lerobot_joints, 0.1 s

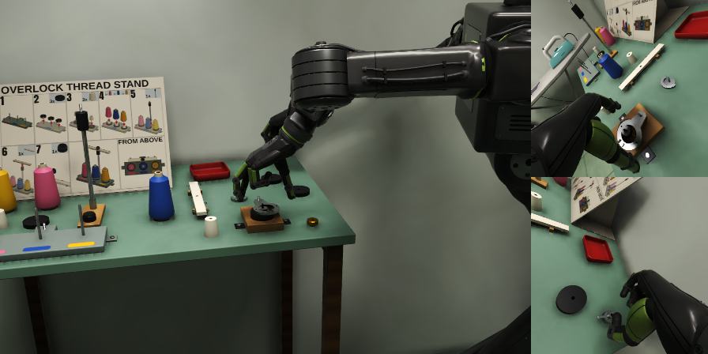R joints 35 61 -46 108 30 -65 60, 517 -343 863, 9 -2 -100, 96 -25 9, 17, tips 17 25 107, 18 70 108, 6 44 74, -10 40 66, -22 39 60. L joints 89 13 -112 99 48 -76 107, 497 1 871, 0 -1 -100, -99 -15 1, 95, tips 15 8 124, 24 -101 126, 7 -102 126, -10 -40 66, -21 -39 60. Torso joints 428. Base. Camera 285 1137 1332, 17 -92 -34, -98 -18 -1
{"right_j1.pos": 34.8, "right_j2.pos": 60.6, "right_j3.pos": -46.2, "right_j4.pos": 107.6, "right_j5.pos": 29.8, "right_j6.pos": -65.2, "right_j7.pos": 59.6, "right_grip.pos": 18, "right_thumb_x.pos": 17.1, "right_thumb_y.pos": 24.6, "right_thumb_z.pos": 106.6, "right_index_x.pos": 17.5, "right_index_y.pos": 69.6, "right_index_z.pos": 108.0, "right_middle_x.pos": 6.4, "right_middle_y.pos": 43.7, "right_middle_z.pos": 74.2, "right_ring_x.pos": -9.9, "right_ring_y.pos": 39.8, "right_ring_z.pos": 65.9, "right_little_x.pos": -21.6, "right_little_y.pos": 39.0, "right_little_z.pos": 59.9, "left_j1.pos": 89.4, "left_j2.pos": 13.1, "left_j3.pos": -111.5, "left_j4.pos": 98.7, "left_j5.pos": 47.9, "left_j6.pos": -75.7, "left_j7.pos": 107.2, "left_grip.pos": 99, "left_thumb_x.pos": 15.0, "left_thumb_y.pos": 8.5, "left_thumb_z.pos": 124.1, "left_index_x.pos": 23.5, "left_index_y.pos": -100.8, "left_index_z.pos": 125.9, "left_middle_x.pos": 6.5, "left_middle_y.pos": -101.9, "left_middle_z.pos": 125.7, "left_ring_x.pos": -10.0, "left_ring_y.pos": -40.2, "left_ring_z.pos": 65.8, "left_little_x.pos": -21.4, "left_little_y.pos": -39.2, "left_little_z.pos": 59.6, "t1.pos": 427.5, "forward.pos": 0.0, "left.pos": 0.0, "turn_left.pos": 0.0}

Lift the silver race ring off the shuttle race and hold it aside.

{"right_j1.pos": 34.8, "right_j2.pos": 60.6, "right_j3.pos": -46.2, "right_j4.pos": 107.5, "right_j5.pos": 29.7, "right_j6.pos": -65.1, "right_j7.pos": 59.6, "right_grip.pos": 18, "right_thumb_x.pos": 16.7, "right_thumb_y.pos": 23.7, "right_thumb_z.pos": 106.4, "right_index_x.pos": 18.2, "right_index_y.pos": 69.2, "right_index_z.pos": 107.3, "right_middle_x.pos": 6.4, "right_middle_y.pos": 43.7, "right_middle_z.pos": 73.5, "right_ring_x.pos": -9.9, "right_ring_y.pos": 39.8, "right_ring_z.pos": 66.0, "right_little_x.pos": -20.6, "right_little_y.pos": 39.0, "right_little_z.pos": 59.5, "left_j1.pos": 90.5, "left_j2.pos": 15.2, "left_j3.pos": -112.9, "left_j4.pos": 100.1, "left_j5.pos": 46.6, "left_j6.pos": -69.0, "left_j7.pos": 100.5, "left_grip.pos": 100, "left_thumb_x.pos": 15.1, "left_thumb_y.pos": 9.9, "left_thumb_z.pos": 124.1, "left_index_x.pos": 23.7, "left_index_y.pos": -103.2, "left_index_z.pos": 125.7, "left_middle_x.pos": 6.5, "left_middle_y.pos": -103.6, "left_middle_z.pos": 125.4, "left_ring_x.pos": -10.0, "left_ring_y.pos": -40.2, "left_ring_z.pos": 65.8, "left_little_x.pos": -20.7, "left_little_y.pos": -39.4, "left_little_z.pos": 59.2, "t1.pos": 428.0, "forward.pos": 0.0, "left.pos": 0.0, "turn_left.pos": 0.0}
